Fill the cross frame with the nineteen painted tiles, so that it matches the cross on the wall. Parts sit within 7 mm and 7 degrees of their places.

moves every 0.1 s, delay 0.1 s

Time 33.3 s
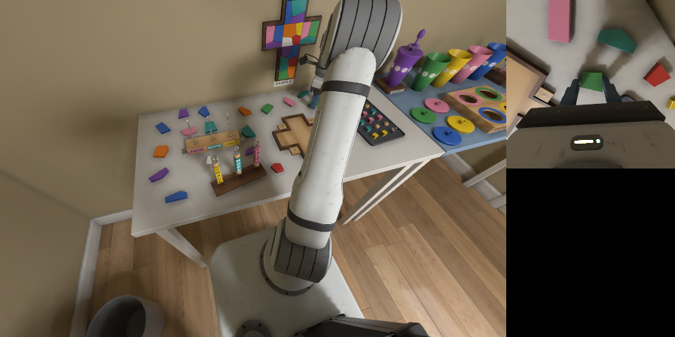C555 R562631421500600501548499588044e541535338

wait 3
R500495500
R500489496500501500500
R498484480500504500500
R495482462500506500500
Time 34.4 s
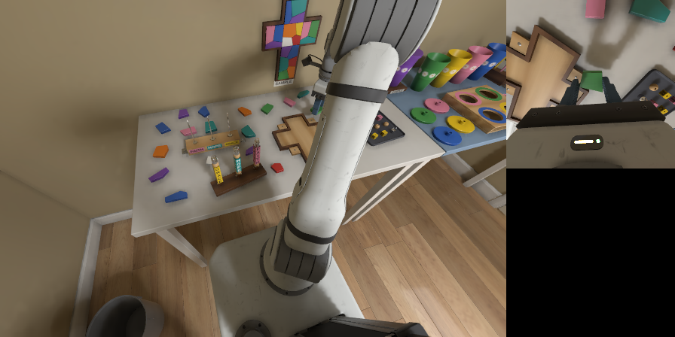C555 R560623400501600501558499581044e537523318

R491500437499510500500
R492500437499510500500
R492500437499510501500
R491500437500510501500
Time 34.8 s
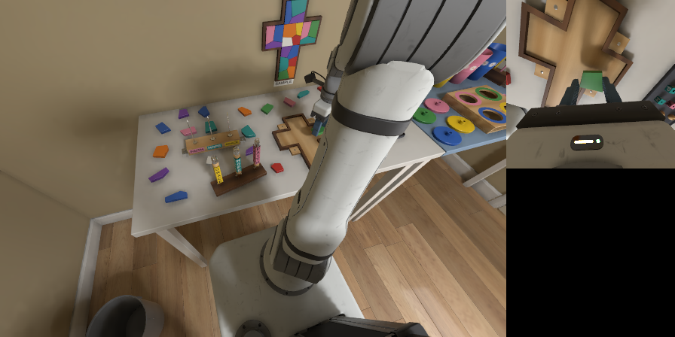C555 R556623372501600501570499572044e531515296

R492501441500509500500
R493503449499508500500
R496505466498505500500
R498506483499502500500
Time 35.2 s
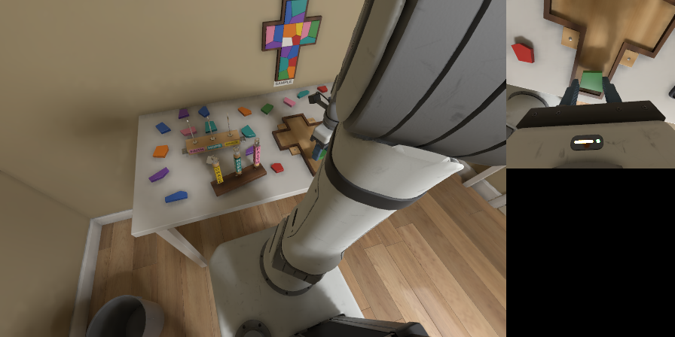C555 R553624347500600502579499561044e524512274

R500504494
hold
hold
hold
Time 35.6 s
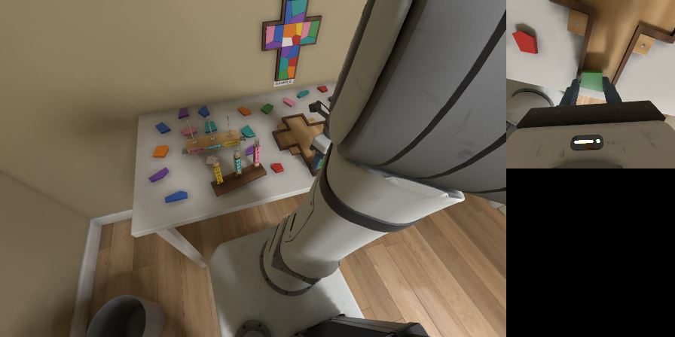C555 R552625342500600501580499560044e523513271

R500502501500501500500
R500505501
R500507500
R499507499
R498506498
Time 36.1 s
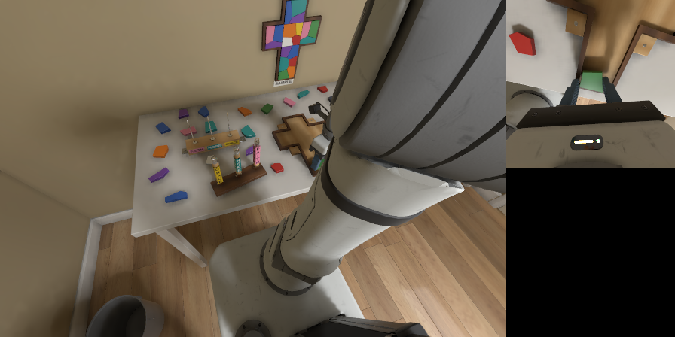C555 R552627342500600501581500559044e523512273

R498505496
hold
hold
R500500500
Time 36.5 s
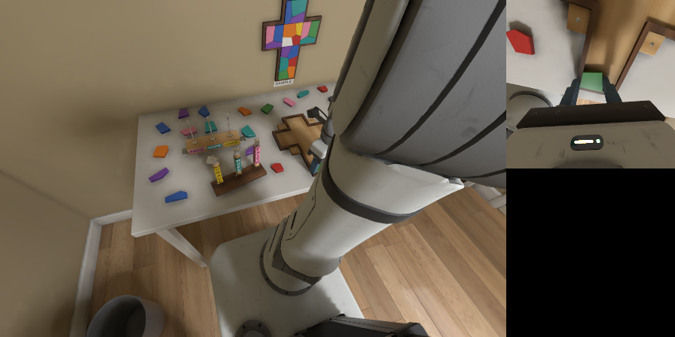C555 R551629341500600501581499559044e523512273

hold
R500500500500500500510
R500500500500500500507
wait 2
R500499500
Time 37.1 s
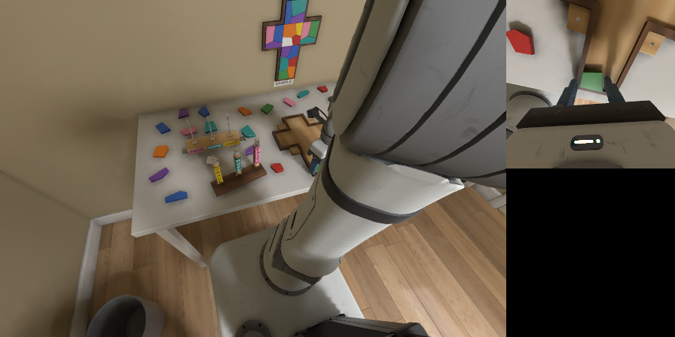C555 R551629341500600501581499559051e523512273

R500495500
R498490502500502500514
R488486513499510500500
R478485525499518500500
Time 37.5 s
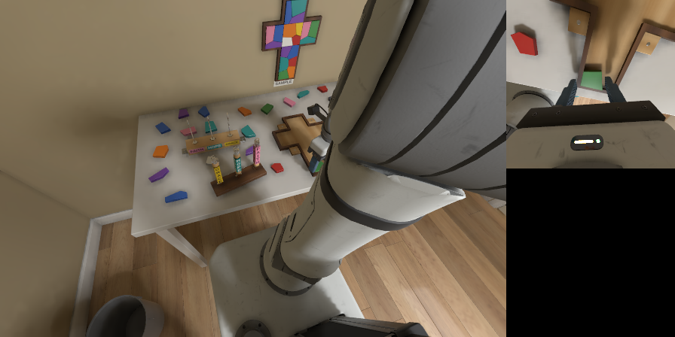C555 R550626342500600501582499557058e523513272

R470489534500524500500
R466494539500528500500
R464498542500530500500
R463500543500530501500
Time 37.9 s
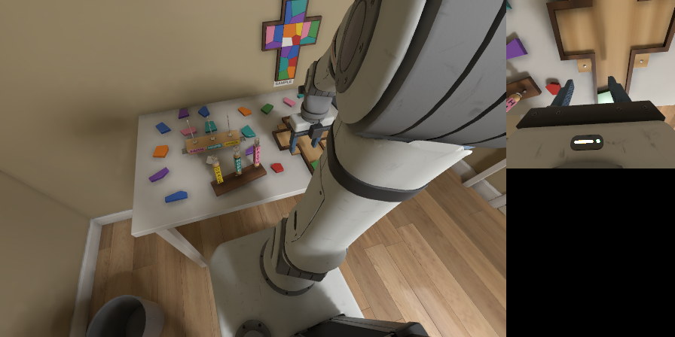C555 R537622357501600500597499522065e525512278

R463500542501530501500
R463500542501530501500
R463500542500530501500
R463500543500530500500
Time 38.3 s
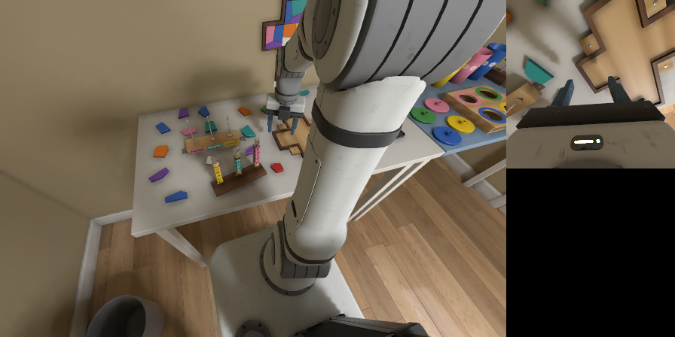C555 R521622375500600500597500478065e524514294

R463501543501530500500
R463501542501530501500
R464500542500529501500
R464501542500529500500
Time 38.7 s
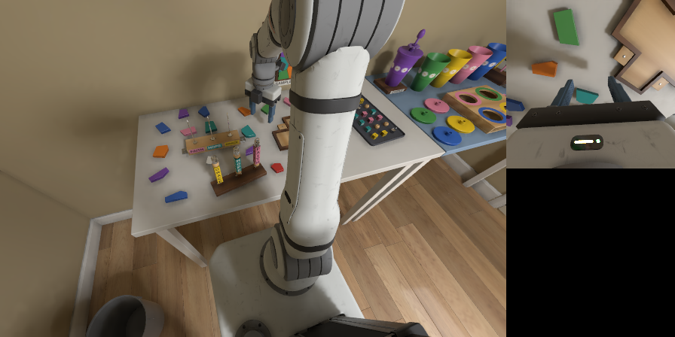C555 R505622394500600500578500437065e519519311

R467502539501527500500
R472504533501523501500
R482506522501515501500
R491507510500507500500
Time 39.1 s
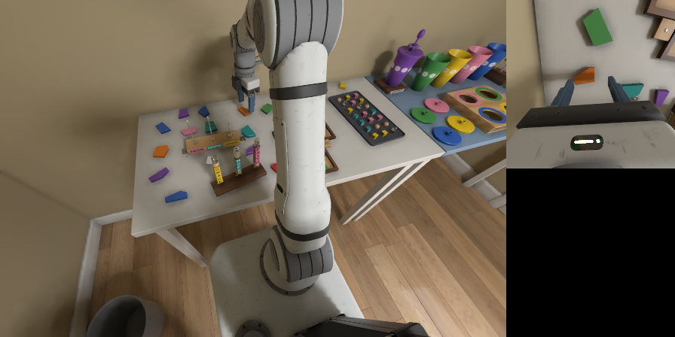C555 R491624409500600500550500413065e513526325

R497504503500503500500
hold
hold
hold
R500507500500498500500
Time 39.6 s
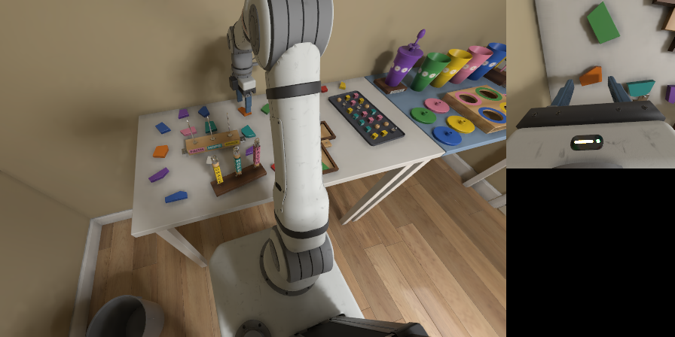C555 R490625411500600500546500411065e511528328

R500514500500497500500
R500514500
R501509500
R501504500
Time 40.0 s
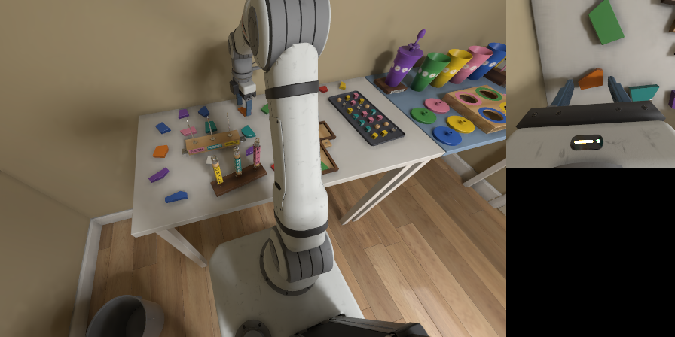C555 R490630411500600500548500412065e511529330

hold
hold
R500500500501500500477
hold
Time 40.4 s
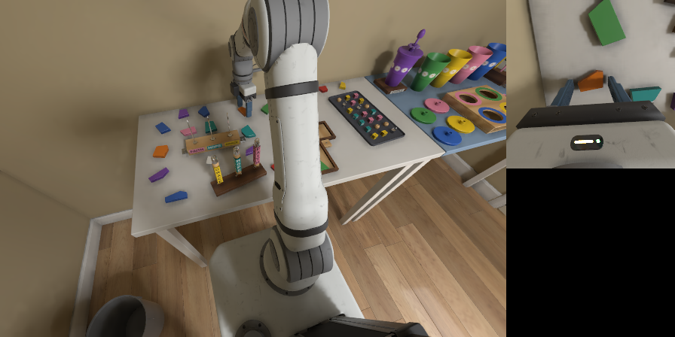C555 R490631411500600500548500412065e511530330

hold
hold
hold
hold
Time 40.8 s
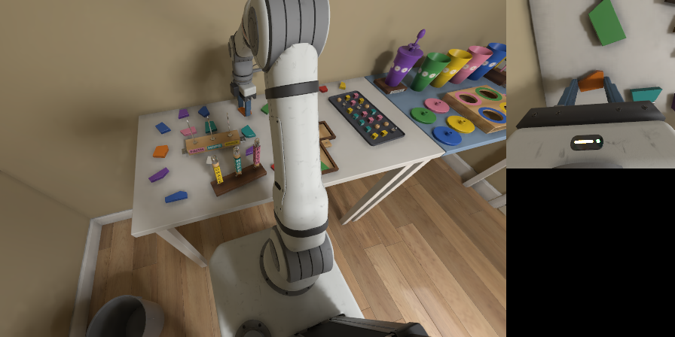C555 R490631411500600501548501412048e511529330

hold
R500499500500500500493
hold
hold
R500500499
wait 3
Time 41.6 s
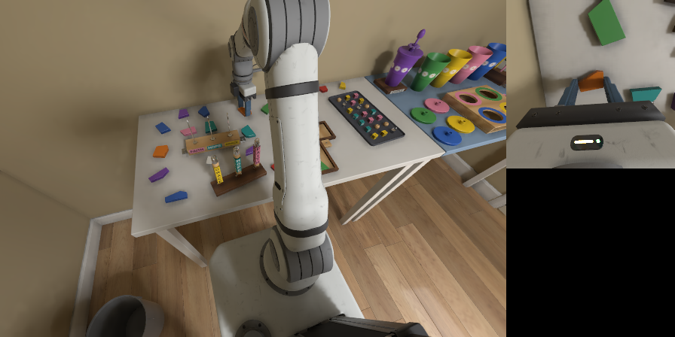C555 R490631411500600501548501412048e511529330

R500495500500499500500
R502489498500495500500
R511485489500485500500
R522484480500474500500
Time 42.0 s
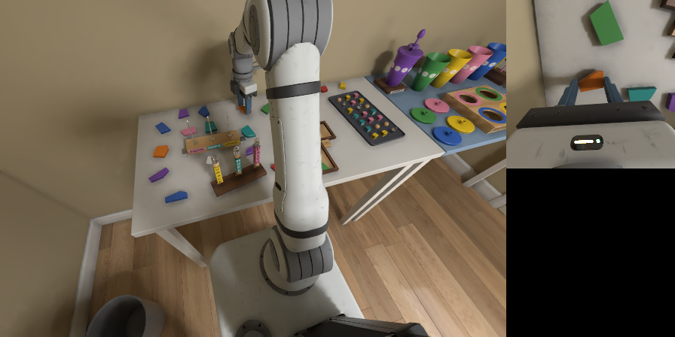C555 R491628410500600501554501416048e511529329

R530487473500466500500
R533492469499461500500
R535496467499459500500
R536498466500458499500
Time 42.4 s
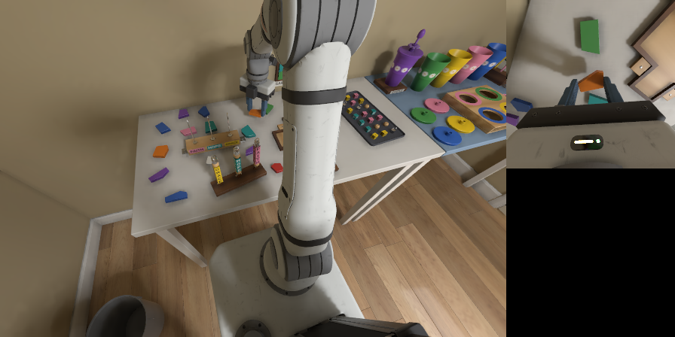C555 R504623398500600501589501454048e517522318

R536499466500458499500
R535500466499458499500
R535500467499458500500
R536500467500458500500
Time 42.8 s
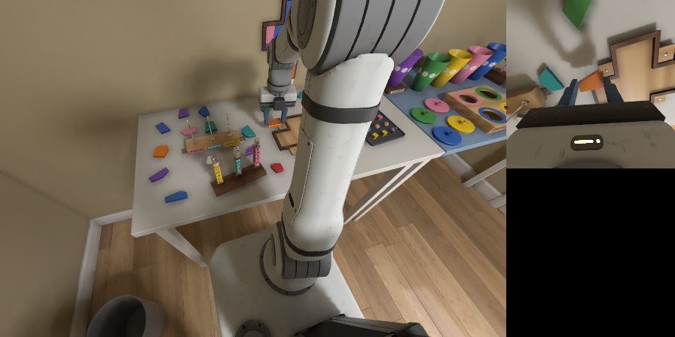C555 R520623383500600501599500516048e523517304

R536500467500458499500
R536500466500458499500
R535499466500458499500
R536499467500458499500
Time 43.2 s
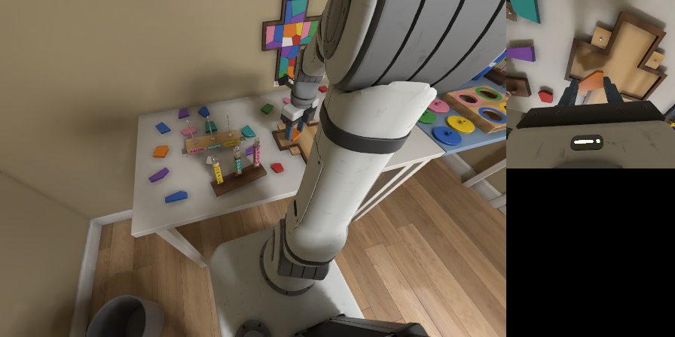C555 R536623368500600501570500571048e526514292

R536500467500458499500
R535501468499459500500
R532501470499462499500
R528502474500467499500
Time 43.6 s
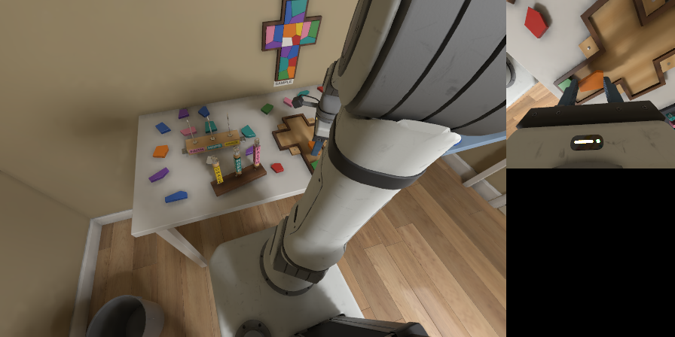C555 R551623354500600501516499599048e526513281

R520504482500478499500
R511506491500488500500
R504504497
R501501499
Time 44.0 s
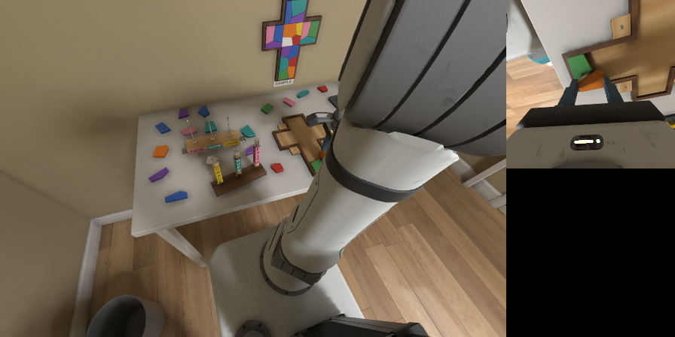C555 R558625347500600501487499599048e525512278

R500500500500500499500
hold
hold
R500502500
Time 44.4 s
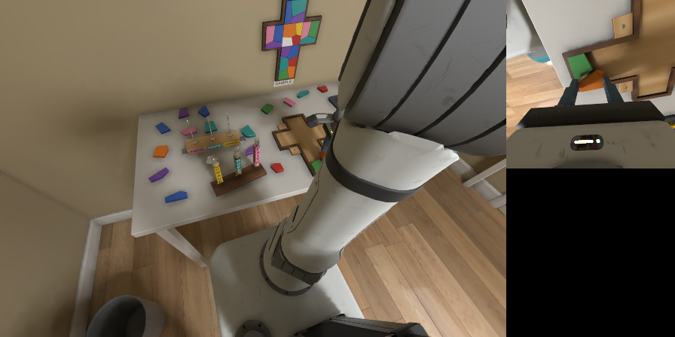C555 R558625347501600501487499599048e526512278

R500505500
R500507500
R500507500
R501504499
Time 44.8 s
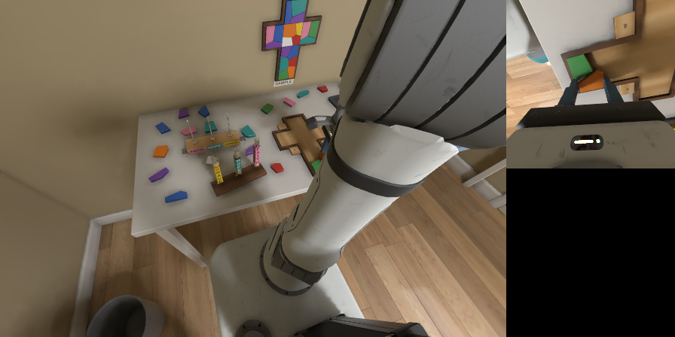C555 R558628347501600501487499599048e526513279

R502502497
R503500496
R503500496
hold
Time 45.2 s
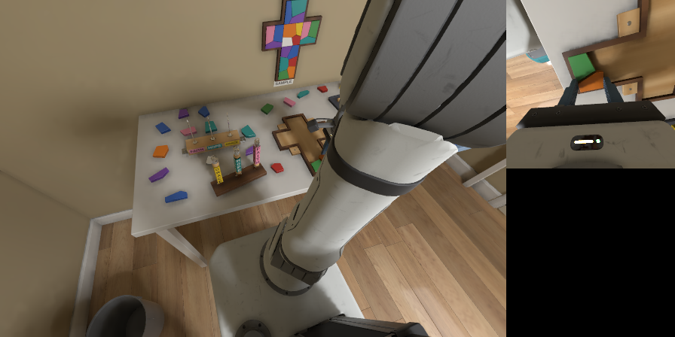C555 R559628346501600501487499599048e526513280

hold
R500500500500500500510
R500500500500500500507
hold
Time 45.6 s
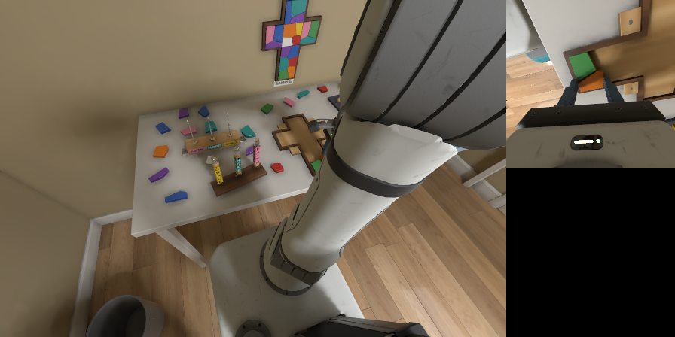C555 R559628346501600501487499599054e526513279

hold
R500499500
R500495500
R497490501500499500518
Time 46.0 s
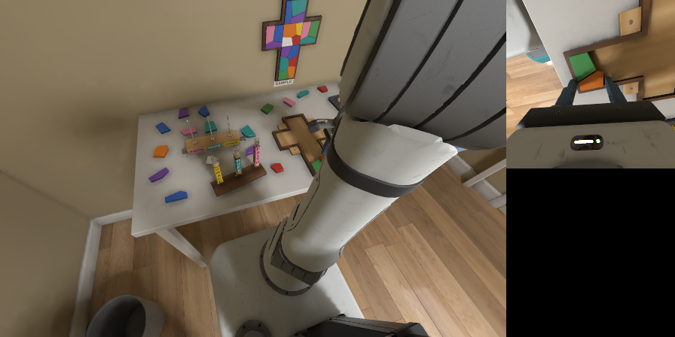C555 R559628346501600501487499599055e526513279

R484487509500498500500
R469487518500497500500
R457492525500497500500
R450496528500496501500
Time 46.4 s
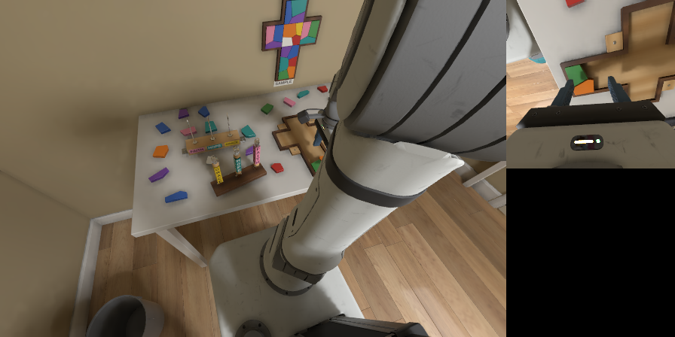C555 R550623351501600501484499599069e525512277

R447498530500496501500
R447499531500496501500
R447500530500496501500
R447501530500495501500
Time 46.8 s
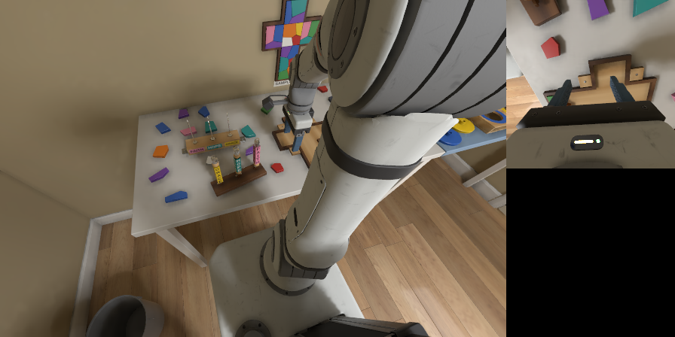C555 R527622364501600500478500598073e525513284

R447501530500495501500
R448501530500496501500
R451502528501497501500
R457504524501497501500
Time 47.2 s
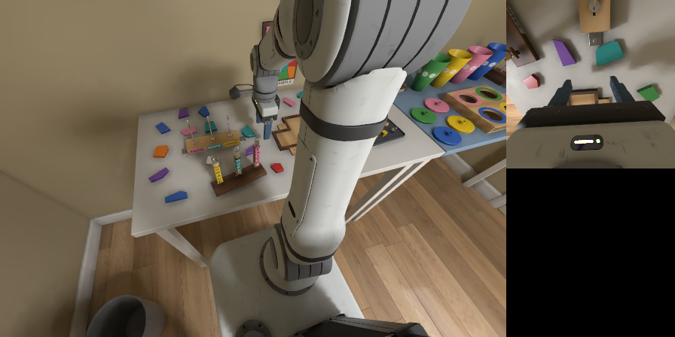C555 R505622377500600500472500596073e521515297

R472506516
R487508508500499500500
hold
hold
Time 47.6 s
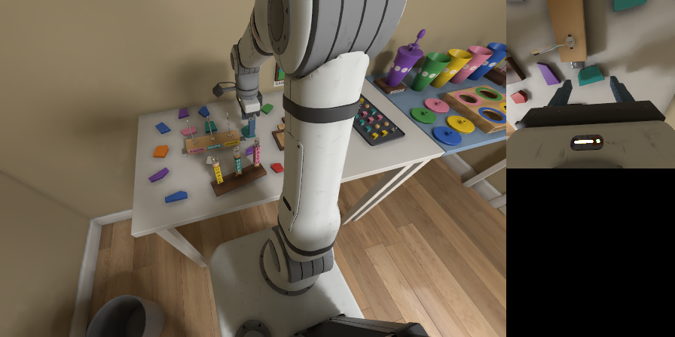C555 R494625382501600501469500595073e516517305

R500500500
hold
R500501500
R501507501500501500500
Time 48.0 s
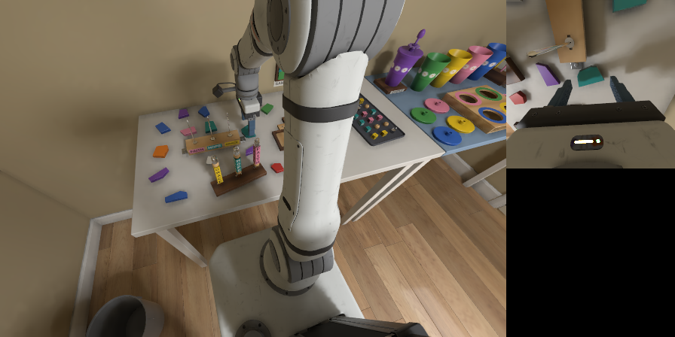C555 R494625383500600501469499595073e516517306

R501513501500502500500
R501513501
R501509500
hold
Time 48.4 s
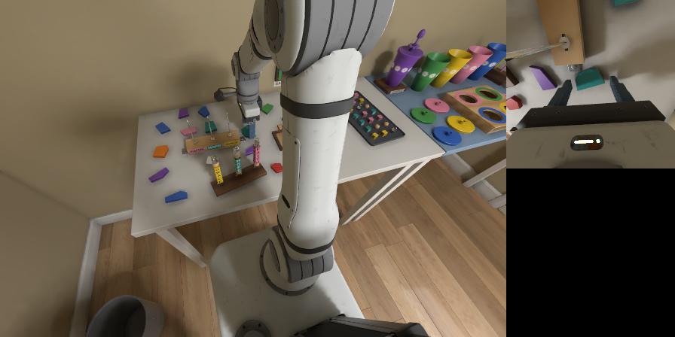C555 R495630383500600501471499596073e516518308

R500501500
R500500500500500500479
hold
hold
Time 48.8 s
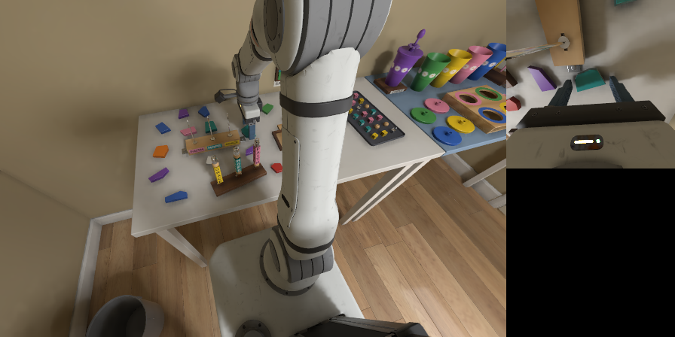C555 R495631383500600501471499596067e515518309

hold
hold
hold
R500500500500500500493
R500500500500500500504
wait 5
R500495500500502500500
R501490499500505500500
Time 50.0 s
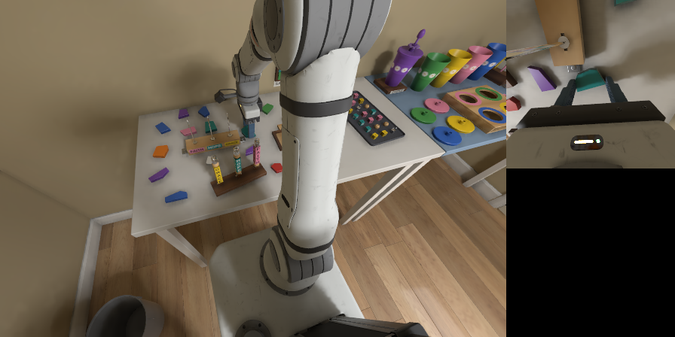C555 R495631383500600501471499596057e515518309

R506488496500514501500
R512488493500525501500
R517490491500533500500
R519492489500537499500
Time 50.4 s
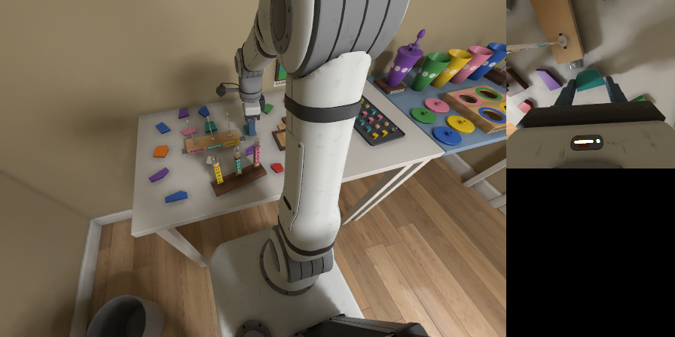C555 R497626381499600501492499600057e517517305

R521494488499540500500
R522496487499541500500
R523498487500542500500
R522498487500542499500
